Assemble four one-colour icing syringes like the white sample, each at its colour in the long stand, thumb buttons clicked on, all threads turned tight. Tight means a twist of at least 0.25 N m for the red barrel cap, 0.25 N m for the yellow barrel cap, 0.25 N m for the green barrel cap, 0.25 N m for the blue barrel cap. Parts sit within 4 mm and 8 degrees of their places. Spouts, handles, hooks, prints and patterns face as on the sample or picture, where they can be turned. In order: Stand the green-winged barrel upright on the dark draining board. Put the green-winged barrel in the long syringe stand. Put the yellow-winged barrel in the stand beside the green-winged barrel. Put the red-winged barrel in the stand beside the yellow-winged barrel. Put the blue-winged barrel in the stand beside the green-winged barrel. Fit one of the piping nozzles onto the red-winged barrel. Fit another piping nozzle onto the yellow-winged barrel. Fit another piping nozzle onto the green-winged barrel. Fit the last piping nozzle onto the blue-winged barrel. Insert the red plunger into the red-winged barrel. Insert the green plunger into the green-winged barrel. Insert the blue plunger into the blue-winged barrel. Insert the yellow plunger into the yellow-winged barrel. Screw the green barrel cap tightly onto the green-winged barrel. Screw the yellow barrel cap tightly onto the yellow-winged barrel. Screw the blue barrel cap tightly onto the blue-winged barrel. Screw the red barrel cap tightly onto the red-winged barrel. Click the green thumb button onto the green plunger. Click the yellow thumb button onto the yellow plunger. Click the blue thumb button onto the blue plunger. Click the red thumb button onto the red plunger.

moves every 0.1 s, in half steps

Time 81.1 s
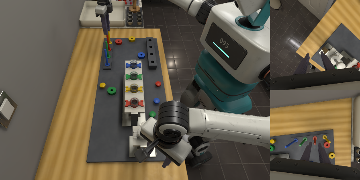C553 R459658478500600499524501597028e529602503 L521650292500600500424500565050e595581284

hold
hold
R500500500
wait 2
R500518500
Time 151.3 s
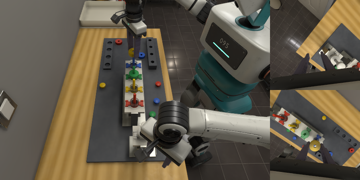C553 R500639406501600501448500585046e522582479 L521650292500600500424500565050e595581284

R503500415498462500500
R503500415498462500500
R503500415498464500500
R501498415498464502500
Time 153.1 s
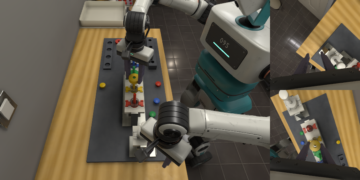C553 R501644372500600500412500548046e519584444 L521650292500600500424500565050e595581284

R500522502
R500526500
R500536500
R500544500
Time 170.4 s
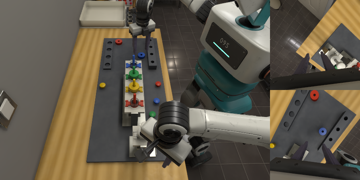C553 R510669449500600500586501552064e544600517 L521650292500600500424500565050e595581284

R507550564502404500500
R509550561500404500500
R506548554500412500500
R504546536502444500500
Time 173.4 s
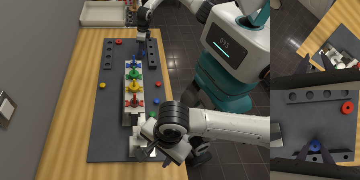C553 R512684462500600500516500599047e553610524 L521650292500600500424500565050e595581284

R488436445500464500500
R486436441500462500500
R486436441500462500500e451452457
R486436441500462500500
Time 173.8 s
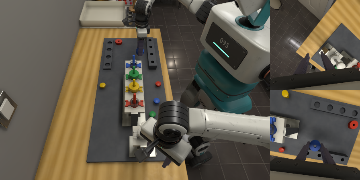C553 R509670449500600500488500599047e543601516 L521650292500600500424500565050e595581284

R488436441500464500500
R487436439500464498500
R486436441500462500500
R486436441500462500500
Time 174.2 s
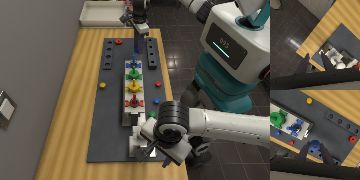C553 R506656436500600500461500592047e534592505 L521650292500600500424500565050e595581284

R486436441500462500500
R485438439498462500500
R488444441498464500500e478464442
R488454443500464500500e482466444
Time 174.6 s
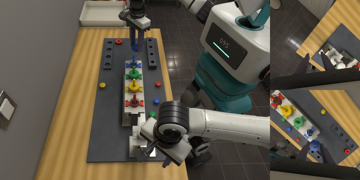C553 R503642423501600500436500577047e528584493 L521650292500600500424500565050e595581284

R486472441500462500500
R486490445500464500500
R490508461498476500500
R494518479498488502500
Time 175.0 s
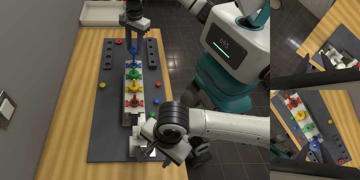C553 R500639412501600501419500559047e524581482 L521650292500600500424500565050e595581284

R497514492
R500506498500498500500
hold
hold
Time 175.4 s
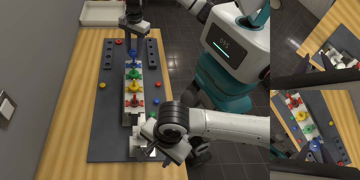C553 R500641411500600500418500557047e523582481 L521650292500600500424500565050e595581284

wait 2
R500508500
R502514500
R502518502
R500518500
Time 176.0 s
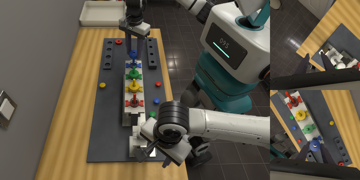C553 R500644411500600500418500557047e523583482 L521650292500600500424500565050e595581284

R498522500
R500526500
R500536500
R500542500e496510502
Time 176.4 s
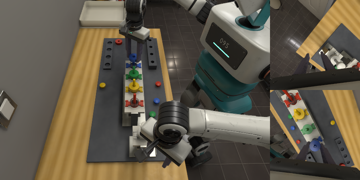C553 R500650411500600500418500557047e522586482 L521650292500600500424500565050e595581284

R500536500
R500524500
R500516500
R500514500
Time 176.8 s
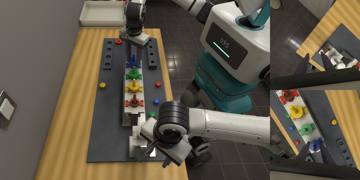C553 R500656411500600500418500557047e522587483 L521650292500600500424500565050e595581284

hold
hold
hold
R500506500500516500500
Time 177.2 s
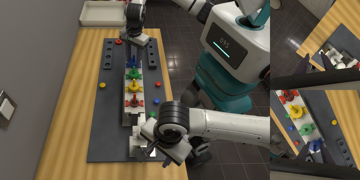C553 R500656411500600500418500558047e521588483 L521650292500600500424500565050e595581284

R500506500500538500500
R500506500500568500500
R500506500500590500500e504488498
R500506500500578500500
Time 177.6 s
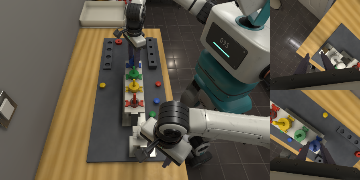C553 R500656411500600500458500591047e522586483 L521650292500600500424500565050e595581284

R500506500500552500500
R500506500500540500500
R500506500500538500500
R500506500500538500500
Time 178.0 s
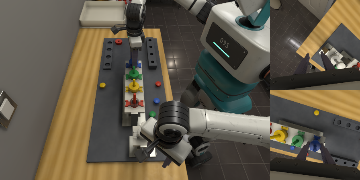C553 R500656411500600500488500599047e522585483 L521650292500600500424500565050e595581284

R500504500500538500500
R500504500500536500500e504488496
R500504500500536500500
R500504500500538500500
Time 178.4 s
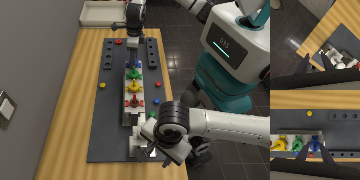C553 R500656411500600500515500599047e523583482 L521650292500600500424500565050e595581284

R500504500500538500500
R500504500500536500500
R500504500500542500500
R500504500500568500500
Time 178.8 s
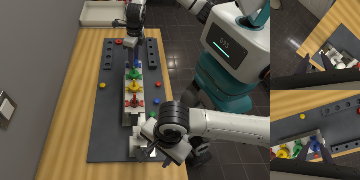C553 R500656411500600500546500589047e523583482 L521650292500600500424500565050e595581284

R500504500500596500500e505484493
R500504500500608500500
R500504500500606500500
R500504500500580500500
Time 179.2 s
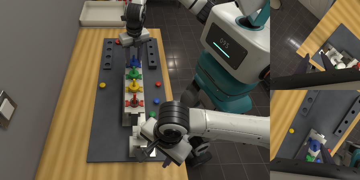C553 R500656411500600500594500534047e524580482 L521650292500600500424500565050e595581284

R500504500500552500500e503486494
R500504500500540500500
R500504500500538500500
R500504500500538500500
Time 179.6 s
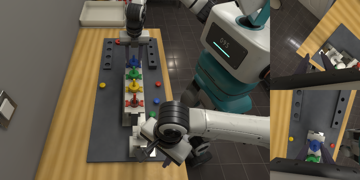C553 R500656411500600500600500504047e525577481 L521650292500600500424500565050e595581284

R500504498500542500500
R500504498500568500500
R500504500500596500500e509480491
R500504500500608500500
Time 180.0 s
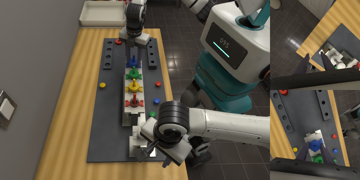C553 R500657411500600500586500449047e526575480 L521650292500600500424500565050e595581284

R500504500500610500500e502496498
R500502500500612500500
R500502500500606500500e496506500
R500502498500580500500
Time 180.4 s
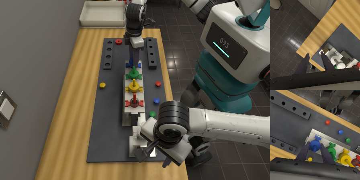C553 R500657411500600500525500403047e527574480 L521650292500600500424500565050e595581284

R500502498500552500500
R500502498500540500500
R500502498500536500500
R500502498500536500500
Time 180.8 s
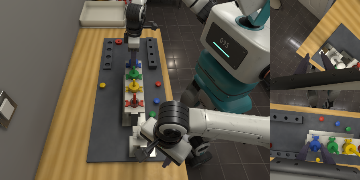C553 R500657411500600501495501400047e527573479 L521650292500600500424500565050e595581284

R500502498500542500500e496508502
R500502498500568500500
R500502500498590500500
R500502500500576500500e500502502
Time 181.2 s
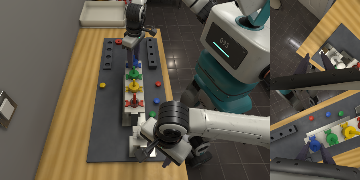C553 R500657411500600500445500417047e527573479 L521650292500600500424500565050e595581284

R500502500500550500500e492514503
R500502498500538500500
R500502500500538500500
R500502500500538500500
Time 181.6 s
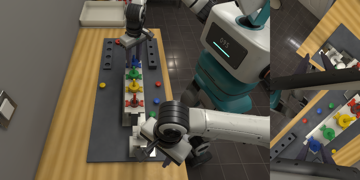C553 R500657411500600500422500437047e526574479 L521650292500600500424500565050e595581284

R500502500500540500500
R500502500500566500500
R500502500500588500500
R500500500500570500500
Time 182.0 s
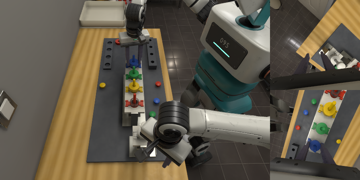C553 R500657411500600500401500483047e527572479 L521650292500600500424500565050e595581284

R500500500500542500500
R500500500500528500500
R500500500500524500500
R500500500500524500500
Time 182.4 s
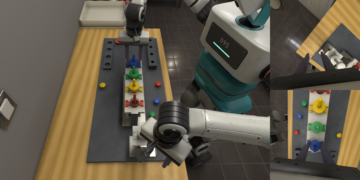C553 R500657411500600500400500505047e528571478 L521650292500600500424500565050e595581284

R500500500500524500500
R500500500500524500500e509484489
R500500498500522500500e514472482
R500500498502522500500e520464476
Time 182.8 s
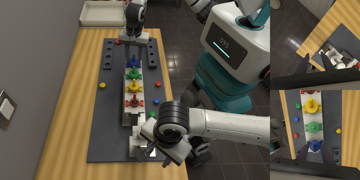C553 R500657411500600500403500523047e530567476 L521650292500600500424500565050e595581284

R500500500500518500500e518468478
R500500500500510500500
R500502500500506500500e509486489
R500500498500504500500e510484485
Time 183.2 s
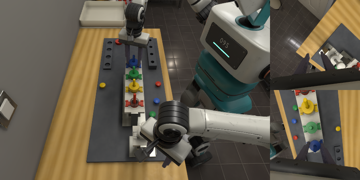C553 R500657411500600500405500530047e533562473 L521650292500600500424500565050e595581284

R500500500500504500500e511484487
R500500500500506500500e509486489
R500500500
hold
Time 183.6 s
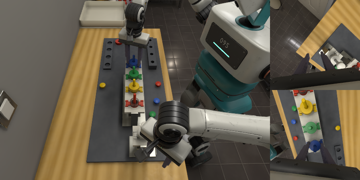C553 R500657411500600500406500533047e535559470 L521650292500600500424500565050e595581284

hold
R500500500500500500510
hold
hold
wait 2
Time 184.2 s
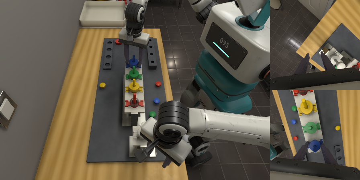C553 R500657411500600500406500533057e535560470 L521650292500600500424500565050e595581284

hold
R500500500500488500500
R500500500500464500500e489516513
R500500500500436500500e471546533
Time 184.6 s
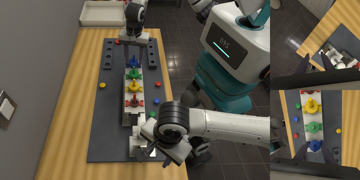C553 R500657411500600500401500515057e534561472 L521650292500600500424500565050e595581284

R500502500500414500500e460570544
R498502500500402500500e466564536
R498500500500398500500e474552525
R500498500500396500500
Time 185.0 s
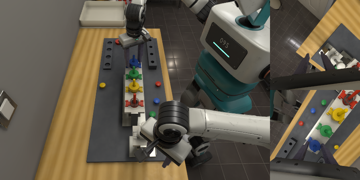C553 R500657411500600500417500444057e526574479 L521650292500600500424500565050e595581284

R500500500500396500500
R500500498500396500500
R502500500500396498500
R500500500500396500500
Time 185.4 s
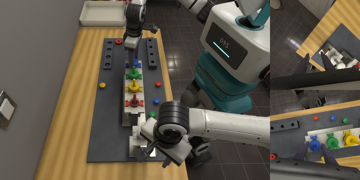C553 R500657411500600500482500402057e524580481 L521650292500600500424500565050e595581284

R500502500500398500500e496512504
R500502500500396500500
R500500500500396500500
R500500500500396498500
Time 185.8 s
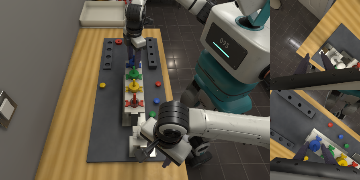C553 R500657411500600500557500418057e523583482 L521650292500600500424500565050e595581284

R500500500500396498500e496512502
R500500500500396500500
R500500500500396500500
R500500500500396500500
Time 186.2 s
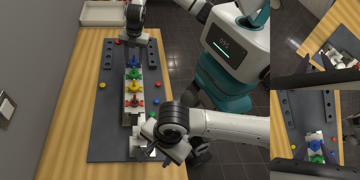C553 R500657411500600500598500482057e522586482 L521650292500600500424500565050e595581284

R500500500500396500500e496510500
R500500500500396500500
R500500500500396498500
R500500500500396498500e498508500
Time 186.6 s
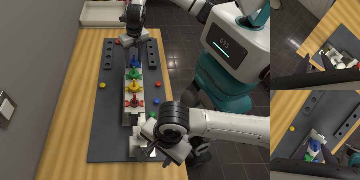C553 R500657411500600500582500557057e521589483 L521650292500600500424500565050e595581284

R500500500500396500500
R500500500500396500500
R500500500500398500500
R500500500500398500500e498506500
